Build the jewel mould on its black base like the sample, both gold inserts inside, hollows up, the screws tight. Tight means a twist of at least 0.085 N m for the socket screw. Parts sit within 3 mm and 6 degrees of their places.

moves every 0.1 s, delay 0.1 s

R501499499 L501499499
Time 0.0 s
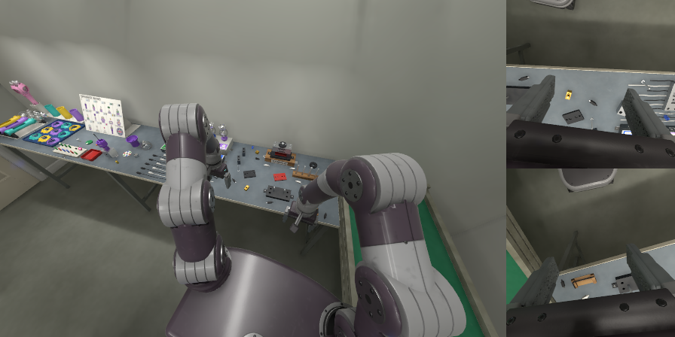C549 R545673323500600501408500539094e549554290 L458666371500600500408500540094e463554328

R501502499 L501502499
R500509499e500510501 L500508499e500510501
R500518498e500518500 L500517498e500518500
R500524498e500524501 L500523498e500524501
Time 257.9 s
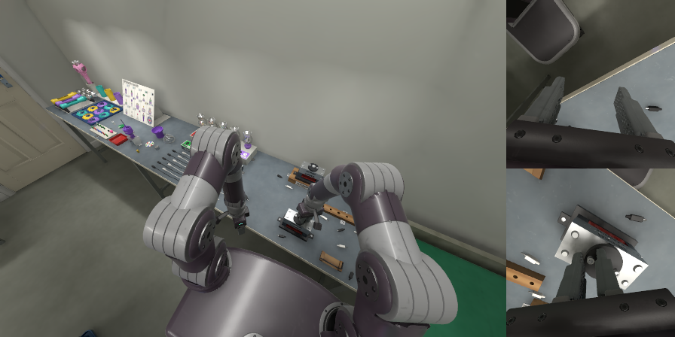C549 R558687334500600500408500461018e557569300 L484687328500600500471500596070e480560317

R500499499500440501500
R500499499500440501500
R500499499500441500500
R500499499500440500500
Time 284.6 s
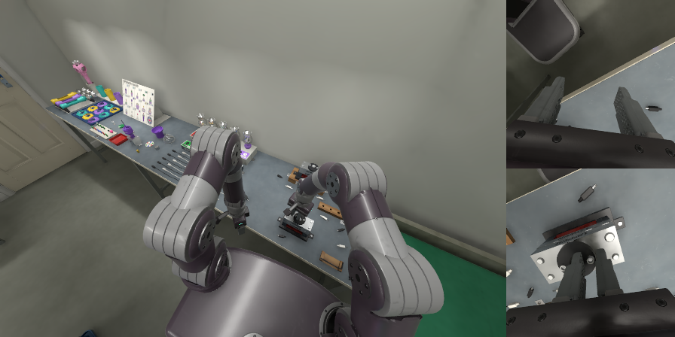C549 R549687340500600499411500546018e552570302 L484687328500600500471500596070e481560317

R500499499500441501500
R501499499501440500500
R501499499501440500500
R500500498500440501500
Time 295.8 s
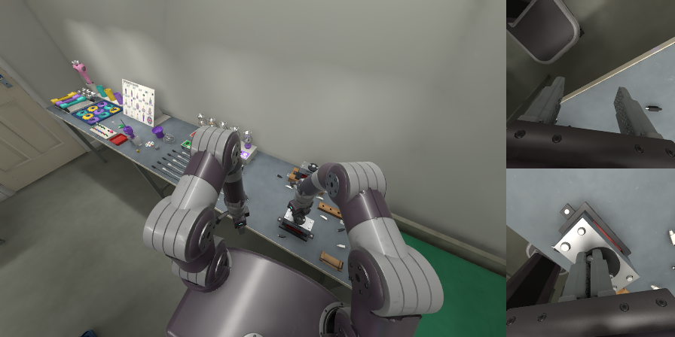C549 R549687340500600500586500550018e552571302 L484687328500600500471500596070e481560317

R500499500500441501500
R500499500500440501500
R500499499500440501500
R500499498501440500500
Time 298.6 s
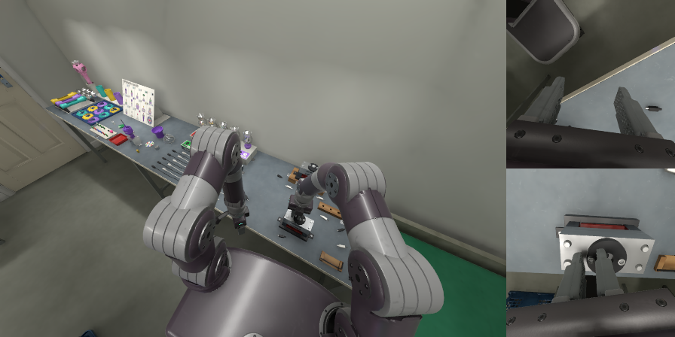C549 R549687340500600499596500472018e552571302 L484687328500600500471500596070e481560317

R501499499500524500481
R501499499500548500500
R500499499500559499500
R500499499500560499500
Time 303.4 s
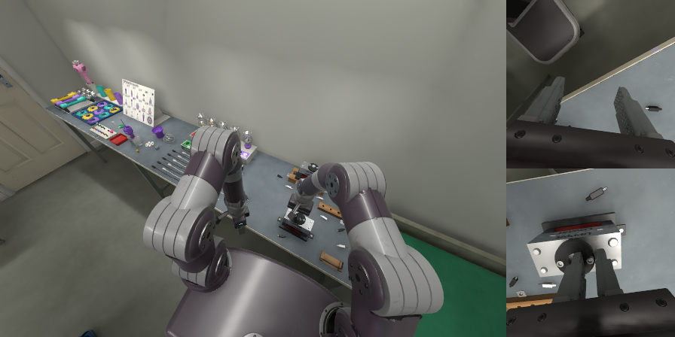C549 R549687340500600499407500536018e552571302 L484687328500600500471500596070e481560317

R501500499501440500500
R500499499501440500500
R500499499500441501500
R500499499500440501500
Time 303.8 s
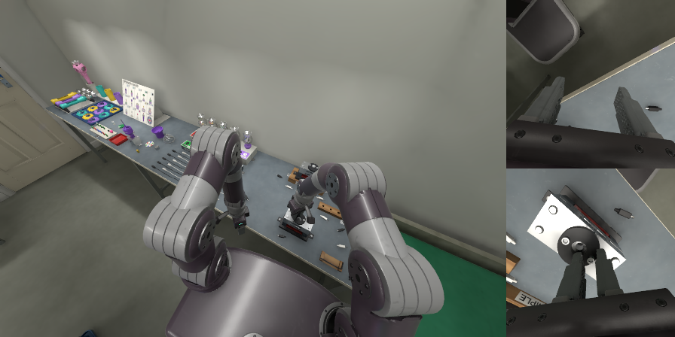C549 R549688340500600500417499444018e552571302 L484687328500600500471500596070e481560317

R500499499500440500500
R500499498500440500500
R500499499500441501500
R500499499500440501500
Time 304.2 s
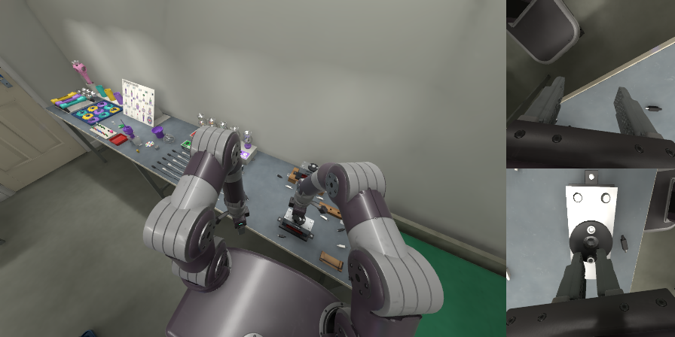C549 R549688340500600499489499401018e552571302 L484687328500600500471500596070e481560317

R501499499501440501500
R501500498501440501500
R500500499501441500500
R500499499500440500500
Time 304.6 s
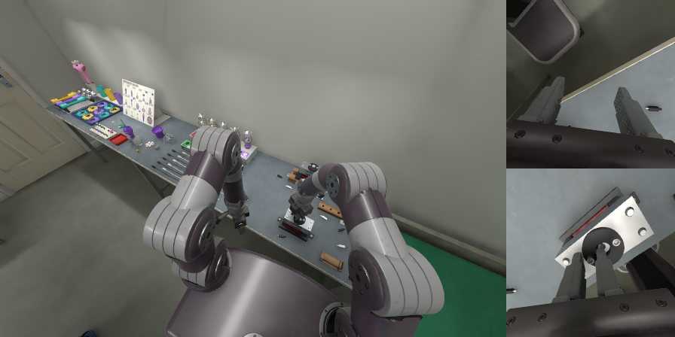C549 R549688340500600500568500426018e552571302 L484687328500600500471500596070e480560317

R500499499500444500500
R500499499500464501500
hold
hold
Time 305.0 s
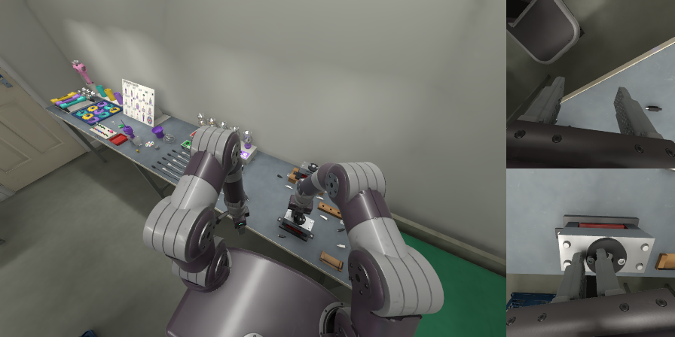C549 R549688340500600499596500472018e552571302 L484687328500600500471500596070e481560317

hold
R500499499500524500481
R500499499500548499500
R500499499500559499500
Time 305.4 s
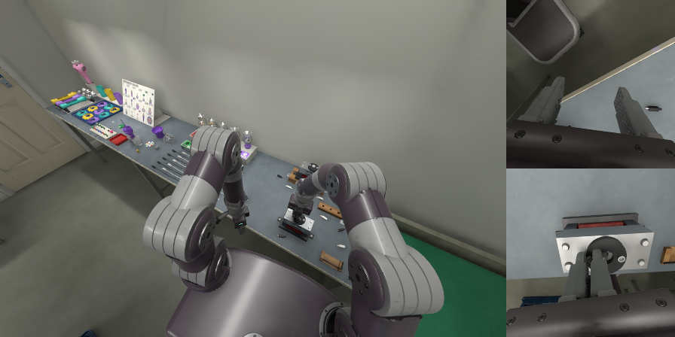C549 R549688340500600499582500442009e552571302 L484687328500600500471500596070e480560317

R500499499500559499500
R500499499500560499500
R500499499500560499500
R500499499500560500500
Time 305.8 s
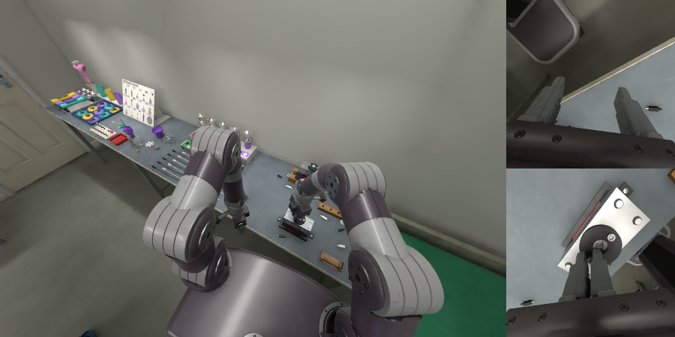C549 R549688340500600500520500402009e552571302 L484687328500600500471500596070e480560317

R500499499500560500500
R500499499500560499500
R500499499500560499500
R500499499500560500500
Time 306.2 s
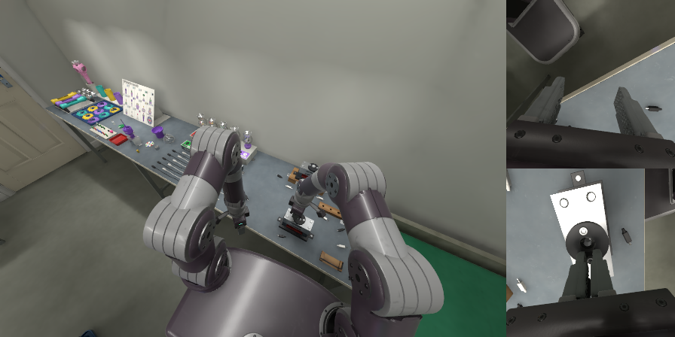C549 R549688340500600500431500428009e552571302 L484687328500600500471500596070e481560317

R500499499500560500500
R500499499500560500500
R500499499500559499500
R500499499500560499500
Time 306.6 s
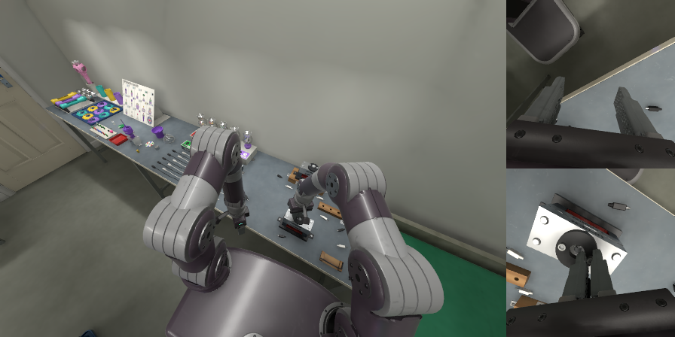C549 R549688340500600500400500506009e552571302 L484687328500600500471500596070e480560317

R500499499500560499500
R500499499500559500500
R500499499500560500500
R501499499500560500500
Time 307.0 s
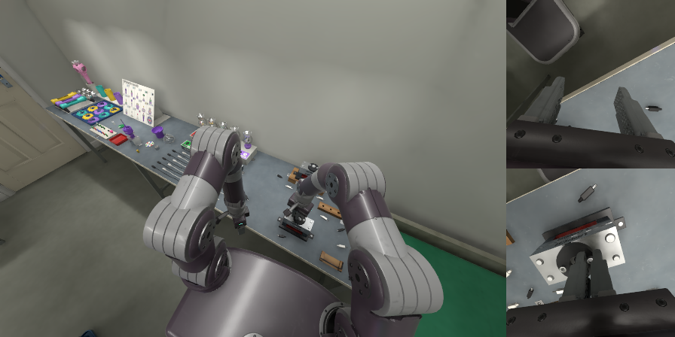C549 R549688340500600499431500572009e552571302 L484687328500600500471500596070e481560317

R501499499500560499500
R500499499500560499500
R500499499500557499500
R500499499501544500500
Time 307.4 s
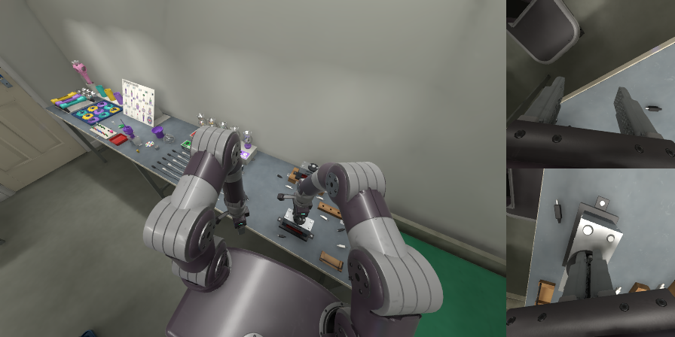C549 R549688340500600499519501598008e552571302 L484687328500600500471500596070e481560317

R500499499500530500500
R500499499500488500500
hold
hold
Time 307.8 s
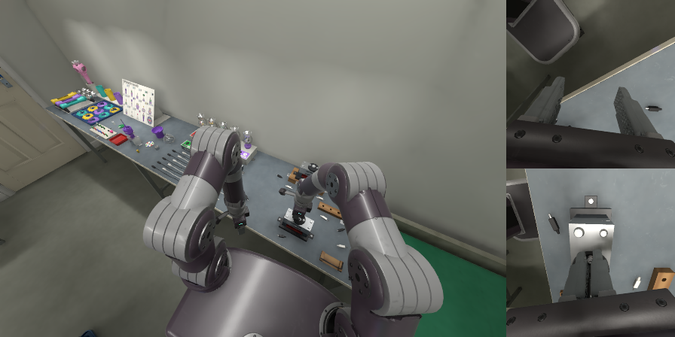C549 R549688340500600500523501597008e552571302 L484687328500600500471500596070e481560317

hold
hold
R500499499500522500500
R500500499500545499500
R501500499500555499500
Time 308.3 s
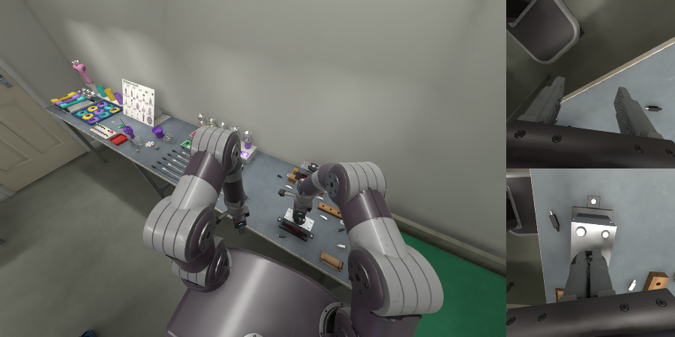C549 R549688340500600499542501591008e552571302 L484687328500600500471500596070e481560317

R501500499500552499500
R501500499500534500500
R501500499500513500500
hold
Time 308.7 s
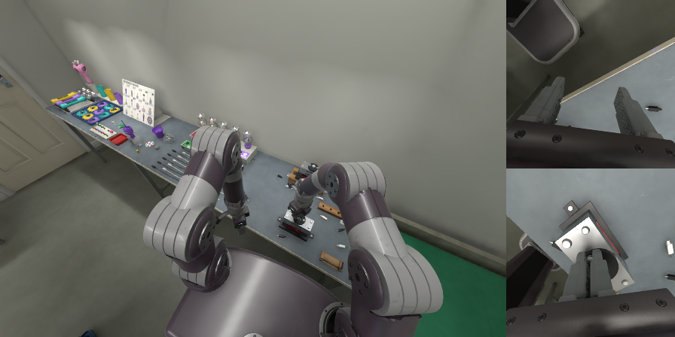C549 R549687340499600499586501552008e552571302 L484687328500600500471500596070e481560317

hold
R501500499500499500510
hold
hold
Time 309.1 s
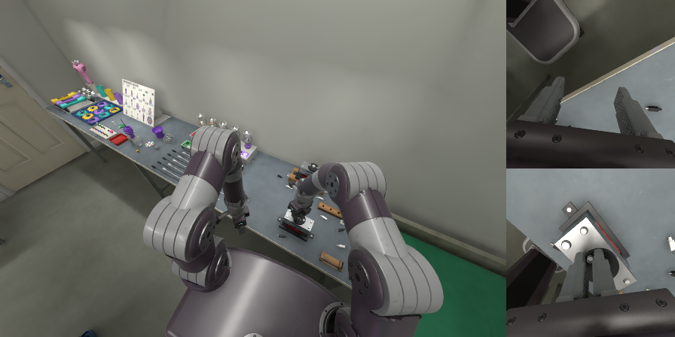C549 R549688340499600499586501551018e552571302 L484687328500600500471500596070e481560317

R500499499
hold
hold
hold
R500492499500500500532
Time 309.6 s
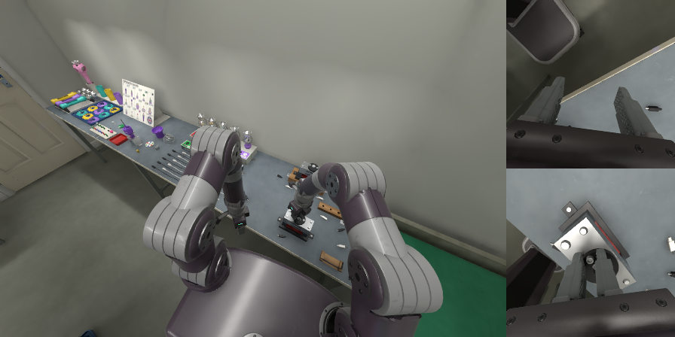C549 R549688340499600499586501552018e552571302 L484687328500600500471500596070e481560317

R503486499
R513486499500499500500
R525491500500498500500
R541496501500497500500
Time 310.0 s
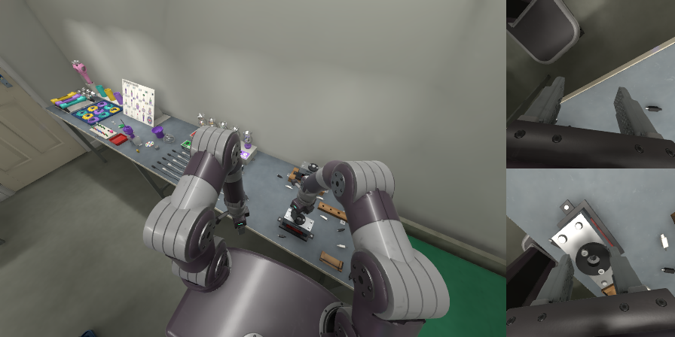C549 R555683340499600499585501553050e556568300 L484687328500600500471500596070e481560317

R554501502500496500500
R560504501500495500500
R562506501501495500500
R562508501501495499500
